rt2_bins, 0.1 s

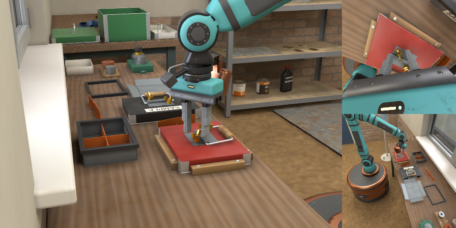R 445 -268 66, 0 0 -100, 36 -93 0, 36. Camera 990 430 421, -53 -78 -34, -82 57 -1

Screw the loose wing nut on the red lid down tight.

0 129 128 128 128 128 129 164
